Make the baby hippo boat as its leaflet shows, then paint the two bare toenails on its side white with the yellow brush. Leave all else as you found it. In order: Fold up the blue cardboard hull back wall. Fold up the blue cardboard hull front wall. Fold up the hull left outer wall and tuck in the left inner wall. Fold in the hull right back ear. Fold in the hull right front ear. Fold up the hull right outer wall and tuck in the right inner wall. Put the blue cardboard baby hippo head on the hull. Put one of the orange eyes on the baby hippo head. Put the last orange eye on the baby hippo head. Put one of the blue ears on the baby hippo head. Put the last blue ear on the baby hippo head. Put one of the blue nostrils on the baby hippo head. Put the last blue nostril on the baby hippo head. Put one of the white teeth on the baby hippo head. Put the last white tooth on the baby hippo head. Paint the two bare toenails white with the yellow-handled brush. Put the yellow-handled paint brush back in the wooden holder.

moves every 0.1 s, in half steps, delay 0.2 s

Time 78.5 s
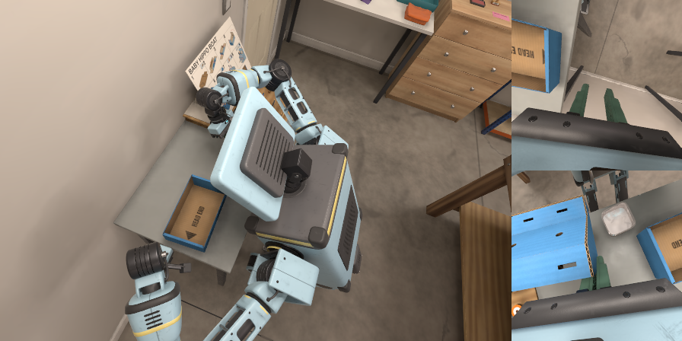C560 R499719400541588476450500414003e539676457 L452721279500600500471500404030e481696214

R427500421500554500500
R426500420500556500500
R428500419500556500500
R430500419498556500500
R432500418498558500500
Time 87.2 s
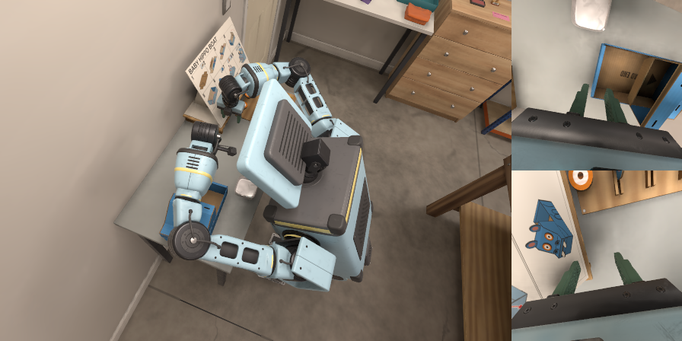C560 R499736451504599514596500472063e566686476 L478718368500600500471500404030e474677293

R524506570492418500500e556518518 L500580500
R524506570493420498500e549516514 L500570500
R525508572495420495500 L500564500
R525508572495418495500 L499554498500500500470
R524508570495418495500 L500528500
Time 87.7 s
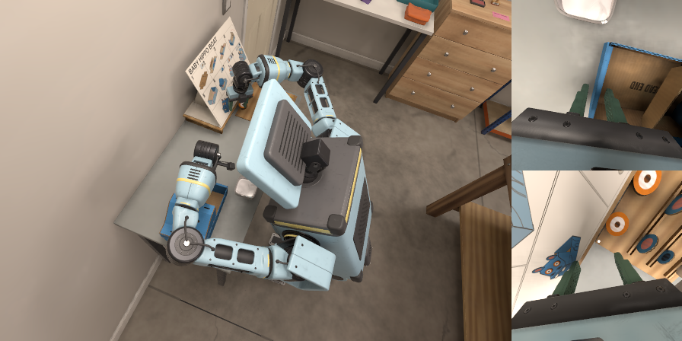C560 R506738470497600506589500546063e583691482 L479742368500600500471500404030e470688292

R521506559495432495500 L500508500
R512502532497462497500
hold
R500500500
hold
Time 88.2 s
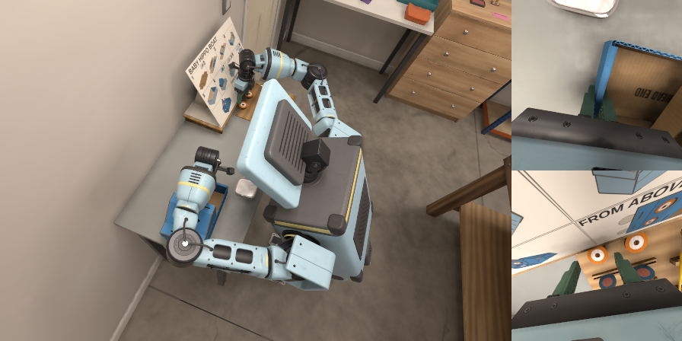C560 R512740486500600499546501589063e588695484 L478749368500600500471500404009e470692292

hold
R501522498 L476498521500478500500
R503544497 L453498541500456500500
R503556497e511508501 L444500547500448500500
R503550497500500500479e509508502 L443500544502450500500
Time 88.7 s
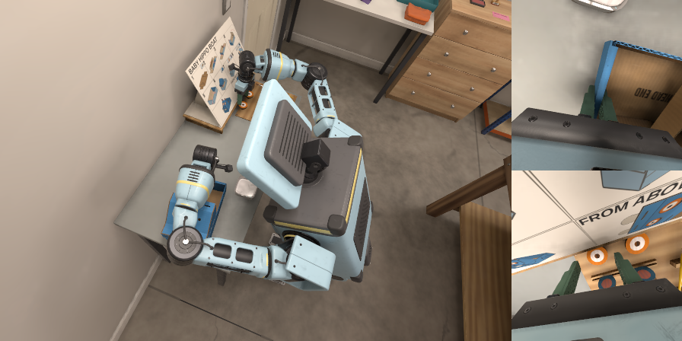C560 R512743486500600500546500589063e588696484 L475749371500600500481500402009e470692293

R503528497 L444498537502448499500
L444498533502448499500
L447500526500448500500
L448500522500448500500
L448500515501448502500
